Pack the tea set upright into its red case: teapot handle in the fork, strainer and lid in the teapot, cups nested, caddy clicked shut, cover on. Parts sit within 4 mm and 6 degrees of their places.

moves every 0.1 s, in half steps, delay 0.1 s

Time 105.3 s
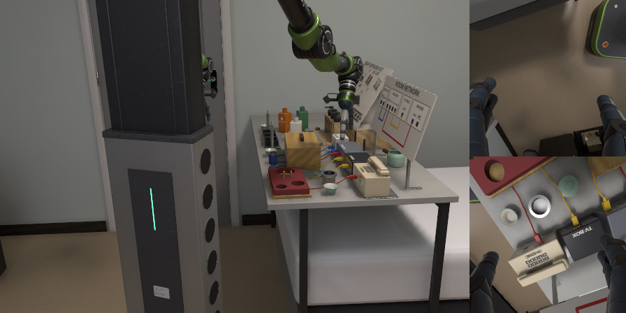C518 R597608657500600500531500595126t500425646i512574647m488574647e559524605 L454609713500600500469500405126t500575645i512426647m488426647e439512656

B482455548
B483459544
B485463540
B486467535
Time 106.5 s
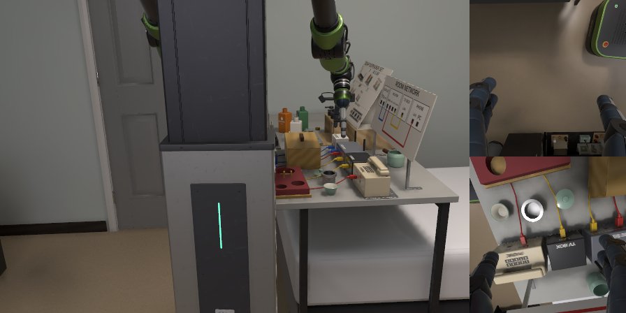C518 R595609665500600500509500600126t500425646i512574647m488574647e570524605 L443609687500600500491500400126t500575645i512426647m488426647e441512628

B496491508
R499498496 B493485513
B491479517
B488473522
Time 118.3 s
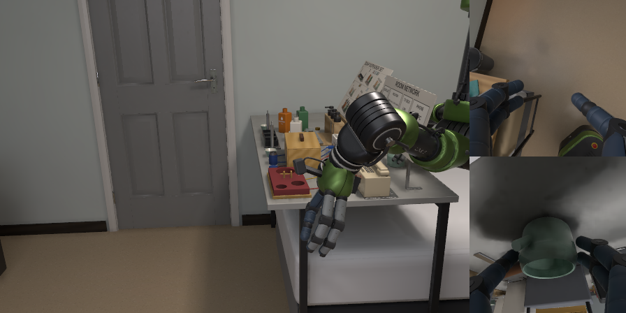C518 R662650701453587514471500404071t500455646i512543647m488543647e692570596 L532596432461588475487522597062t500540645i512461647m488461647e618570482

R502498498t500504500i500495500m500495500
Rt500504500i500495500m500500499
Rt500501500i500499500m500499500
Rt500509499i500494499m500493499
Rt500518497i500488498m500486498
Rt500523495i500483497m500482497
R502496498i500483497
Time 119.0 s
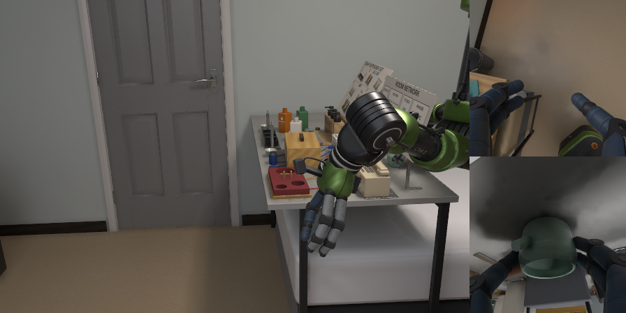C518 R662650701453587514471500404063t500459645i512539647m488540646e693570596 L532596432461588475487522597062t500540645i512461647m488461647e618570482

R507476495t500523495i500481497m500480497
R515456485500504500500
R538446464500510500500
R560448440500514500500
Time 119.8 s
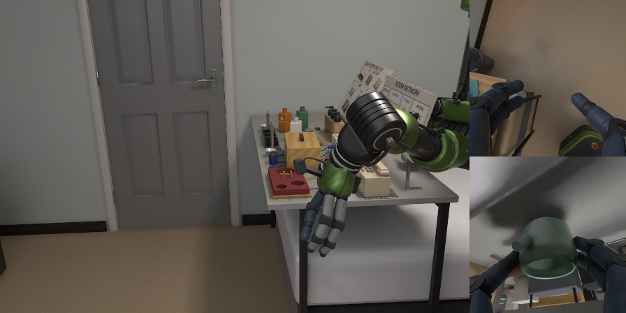C518 R676640687455587519460500408063t500460645i512539647m488540646e694571576 L532596432461588475487522597062t500540645i512461647m488461647e618570482

R575482423500518500500
R562486438500514500500
R541490460
R522496478
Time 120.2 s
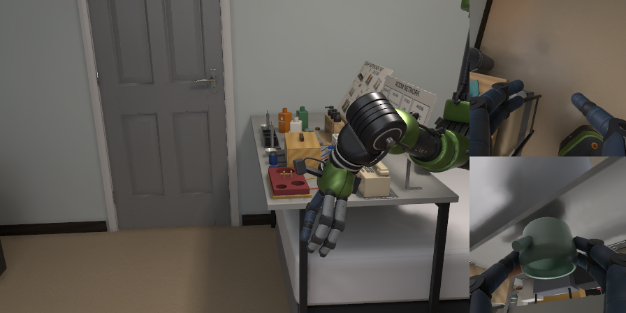C518 R686638676457587523453500412063t500460645i512539647m488540646e693570564 L532596432461588475487522597062t500540645i512461647m488461647e618570482

hold
hold
hold
hold
R502498500
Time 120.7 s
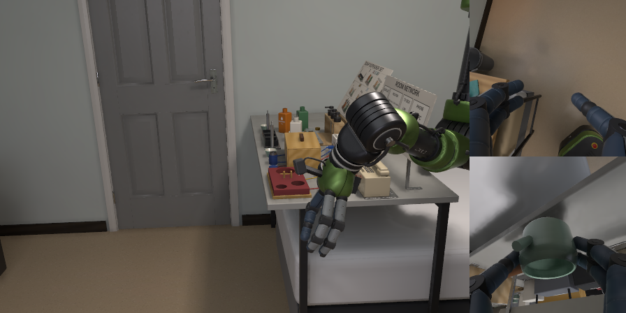C518 R687637675457587523452500412063t500460645i512539647m488540646e692570563 L532596432461588475487522597062t500540645i512461647m488461647e618570482

hold
B501503498
B502507493
B504513488
B506518483
B508524478
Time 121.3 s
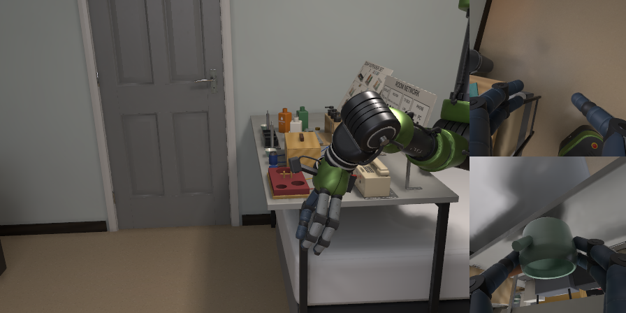C518 R688638673458587524450500413063t500460645i512539647m488540646e689570560 L527596433460588475489522597062t500540645i512461647m488461647e613570481

B510529473
B512534468
B514538464
B515543459
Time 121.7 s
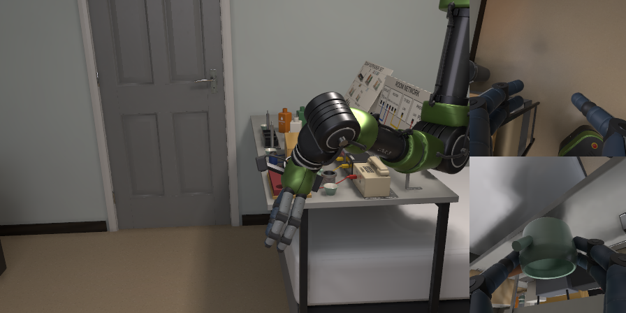C518 R689637663460587528442500418063t500460645i512539647m488540646e681570551 L506596439458588479498522598062t500540645i512461647m488461647e598570479

B517547455
B519551451
B520555448
B522558445
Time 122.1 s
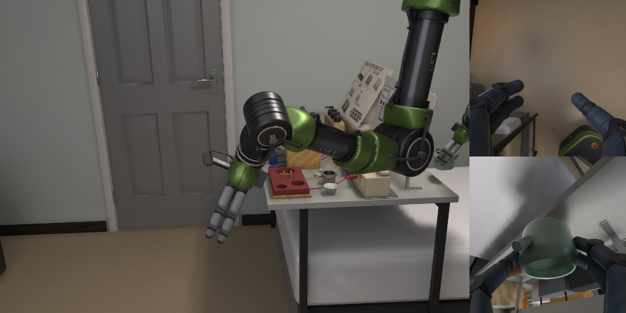C518 R690637648464587533432500427063t500460645i512539647m488540646e666570539 L478596452456588485511522597062t500540645i512461647m488461647e574570478

B523561442
B524564439
B525567436
B526568434
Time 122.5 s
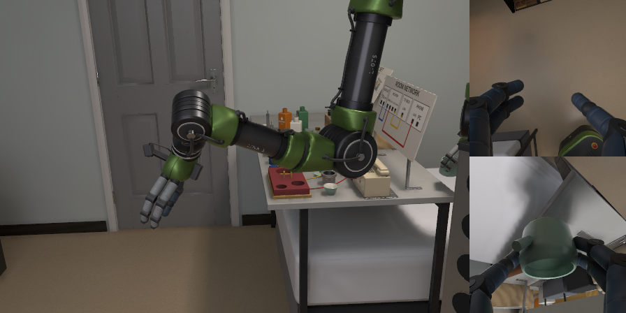C518 R688637632470587538422500438063t500460645i512539647m488540646e645570526 L449596469454588492526522594062t500540645i512461647m488461647e544570482

B527569433
B527571432
B528572431
B528572431
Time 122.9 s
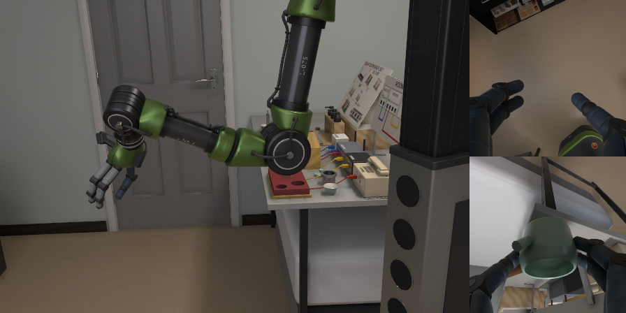C518 R682637612477587543411500454063t500460645i512539647m488540646e620570516 L417596498453588501543522588062t500540645i512461647m488461647e512570493

B528572431
B528572431
B528571432
B527570433
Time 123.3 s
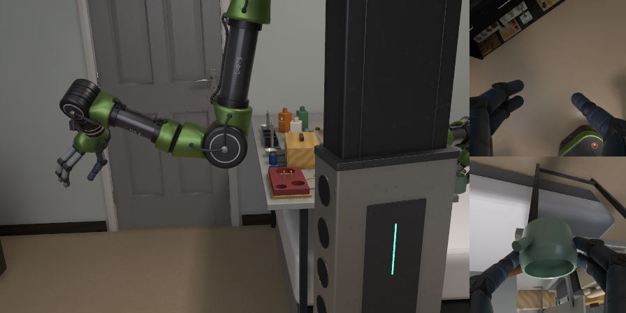C518 R672637594486587547404500472063t500460645i512539647m488540646e592570512 L389596534455588510560522577062t500540645i512461647m488461647e482570510

B526568435
B525566436
B524563439
B523561441
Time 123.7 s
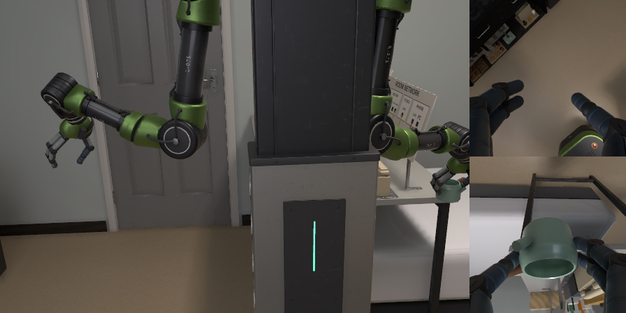C518 R659637578495587548400500491063t500460645i512539647m488540646e567570512 L370597572457589518573522565062t500540645i512461647m488461647e458570530

B522558445
B520555448
B519551452
B517547455
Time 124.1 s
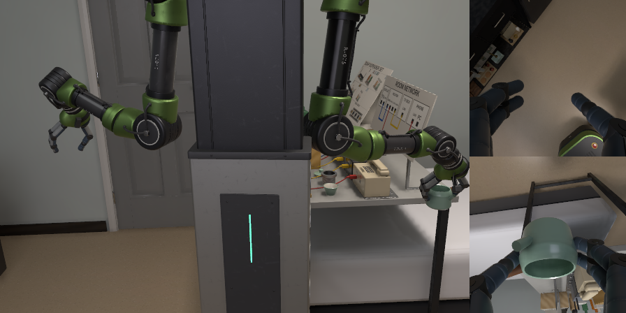C518 R647637568503587548400500506063t500460645i512539647m488540646e546570517 L360597606461589525582522553062t500540645i512461647m488461647e441570551

B515542459
B513538464
B512533469
B510529473
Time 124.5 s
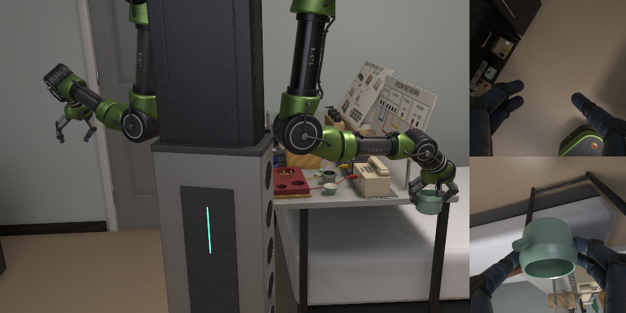C518 R637637561508587548402500517063t500460645i512539647m488540646e532570521 L357597631464589529587522543062t500540645i512461647m488461647e431570566

B508523478
B506518483
B504512488
B502507493
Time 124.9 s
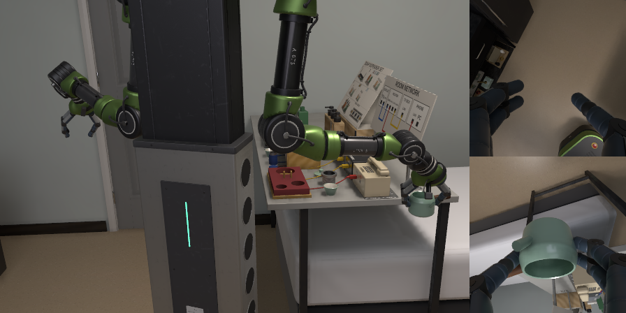C518 R631637558511587547403500523063t500460645i512539647m488540646e525570524 L356597645465589531590522538062t500540645i512461647m488461647e427570574

B501503497
B501504496
B502508492
B503514486
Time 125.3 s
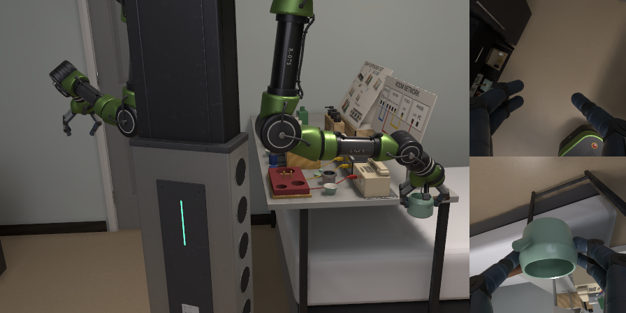C518 R631637557512587547403500525063t500460645i512539647m488540646e523570525 L357596647466588532590522537062t500540645i512461647m488461647e426570576

B504518481
B506523476
B507528471
B509532466
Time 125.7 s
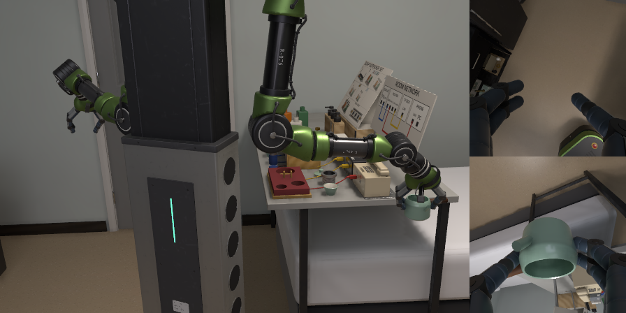C518 R625637553514587546405500530063t500460645i512539647m488540646e515570528 L357596659468588534592522532062t500540645i512461647m488461647e421570585

B510536462
B511540458
B512544453
B514548449
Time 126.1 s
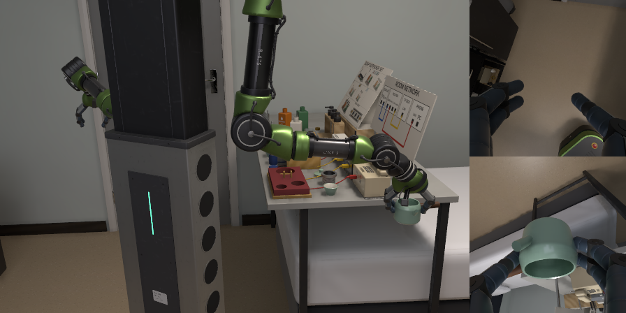C518 R615637546519587545409500541063t500460645i512539647m488540646e502570534 L360596682472588537595522521062t500540645i512461647m488461647e416570602

B515551445
B516555442
B517558438
B518561435
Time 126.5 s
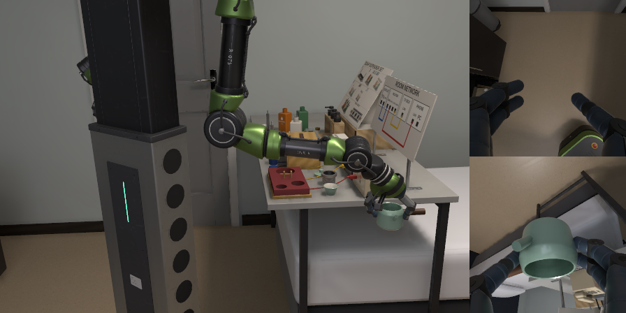C518 R596637538527587540417500556063t500460645i512539647m488540646e485570545 L370596718479588542598522504062t500540645i512461647m488461647e411570627

B519563432
B520565430
B520567428
B521569426
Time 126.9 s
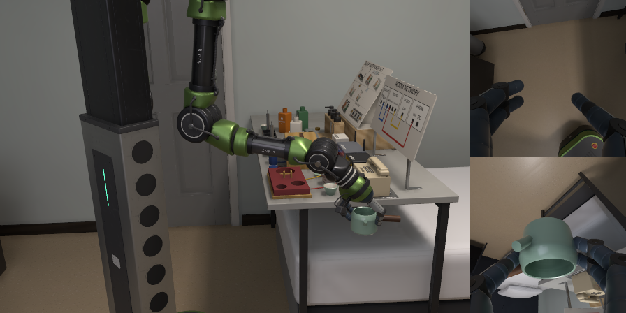C518 R575637534535587534430500572063t500460645i512539647m488540646e467570562 L388596754488588545596522484062t500540645i512461647m488461647e411570657

B522570425
L500500500 B522571424
B522572423
B522573422
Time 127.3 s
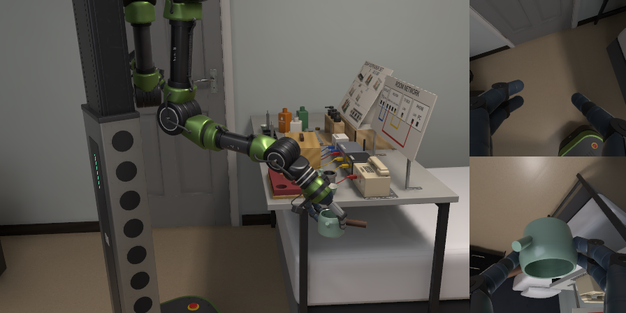C518 R551637533541587526447500585063t500460645i512539647m488540646e451570585 L416596789498588547591522464062t500540645i512461647m488461647e417570689

B523573422
B523572422
B523572422
B522571423
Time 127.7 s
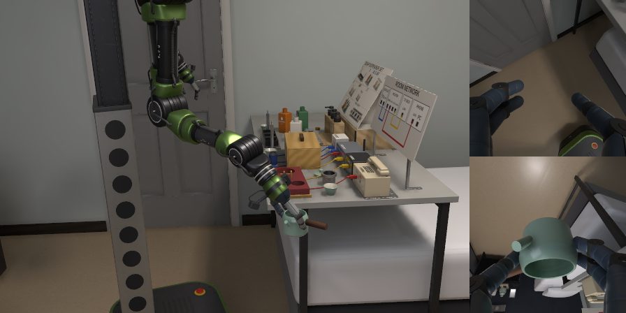C518 R527637539546587516467500595063t500460645i512539647m488540646e441570610 L452596818508588546580522445062t500540645i512461647m488461647e431570720

B521570425
B521569427
B520567428
B520565430
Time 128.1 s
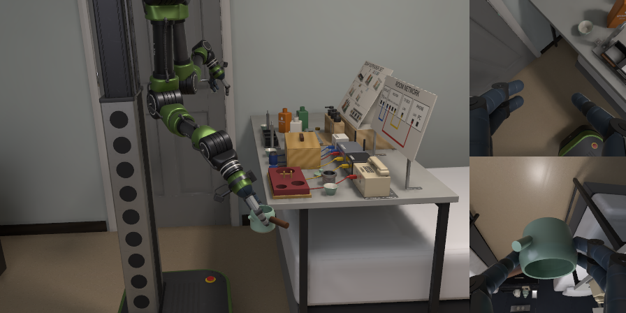C518 R508637547548587507485500599063t500460645i512539647m488540646e437570636 L486596835516588544569522431062t500540645i512461647m488461647e450570746

B519563433
B518560436
B516557439
Rt500522496i500480496 B516554442
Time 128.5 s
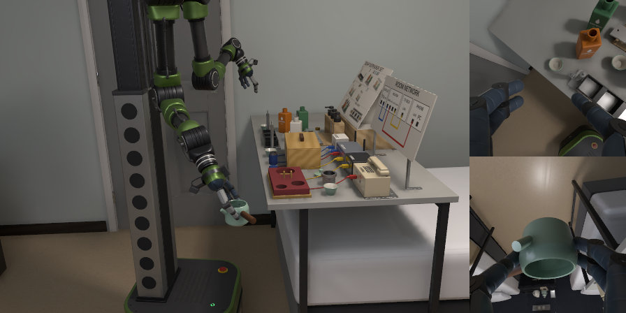C518 R489637560548587497507500600063t500460645i512539647m488540646e438570659 L528597847525589539553522418062t500540645i512461647m488461647e471570765

B515551446
B513547449
B512544454
B511540458
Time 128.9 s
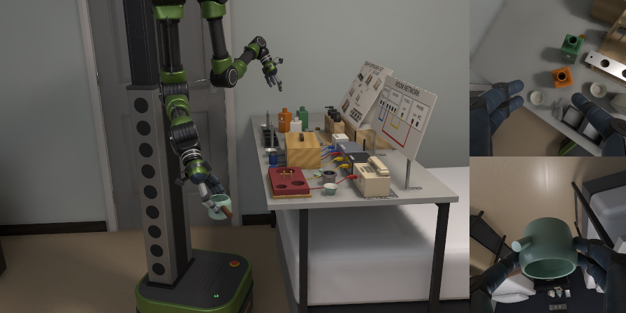C518 R479637570548587491520500598063t500460645i512539646m488540646e442570677 L555597849530589536541522412062t500540645i512461647m488461647e489570777

B510535463
B508531467
B507527471
B505522476
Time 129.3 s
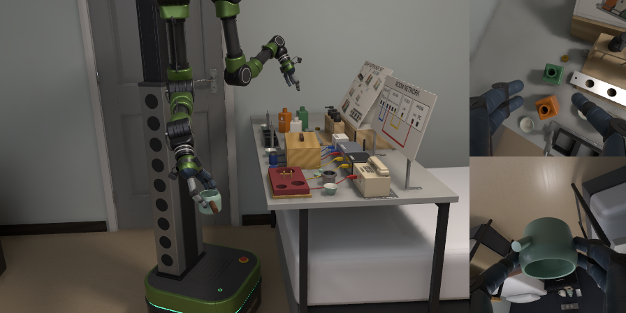C518 R471637580546587485531500595063t500460645i512539646m488540646e446570689 L579597849534589532531522407062t500540645i512461647m488461647e503570783

B504517482
B503513487
B502508492
hold
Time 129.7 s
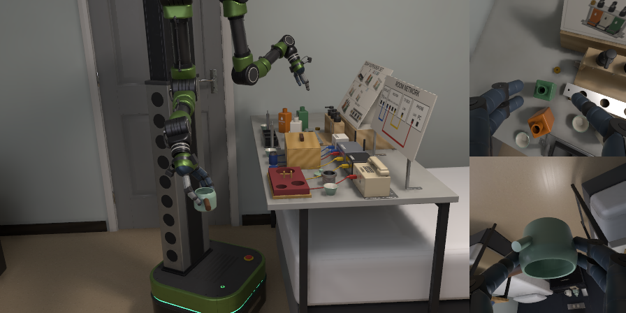C518 R469637584546587483534500594063t500460645i512539646m488540646e447570694 L587597848535589531527522406062t500540645i512461647m488461647e509570786

hold
hold
hold
hold
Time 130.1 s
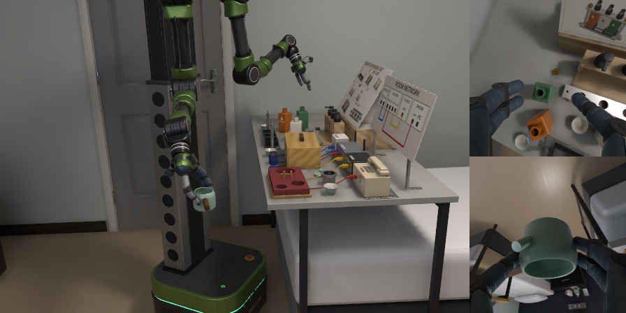C518 R468637584546587483535500594063t500460645i512539646m488540646e447570694 L587596847535588531527522406062t500540645i512461647m488461647e509570786

hold
R505476503
R514456508
R544450520500502500500
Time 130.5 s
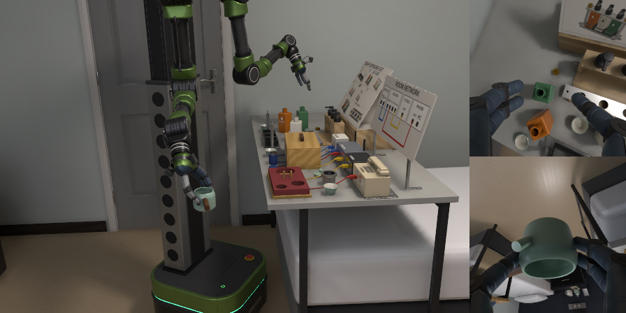C518 R469636584546587483535500594063t500460645i512539646m488540646e447570695 L587596848535588531527522406062t500540645i512461647m488461647e509570786

R578460534500504500500
R607476549
R622486556500504498500
R631492557500504498500
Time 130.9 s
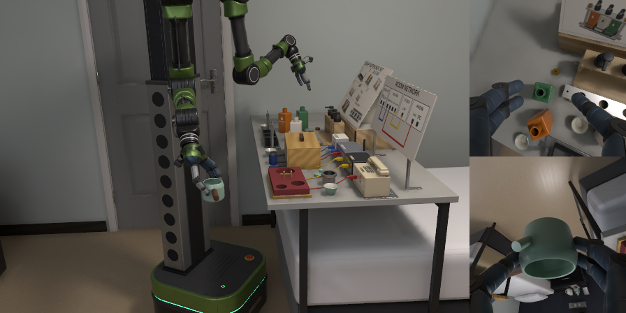C518 R481630589545588483536500593063t500460645i512539646m488540646e442569699 L587596848535588531527522406062t500540645i512461647m488461647e509570786

R631496561500504498500
R632498563500504498500
R629498567500506498500
R624498574
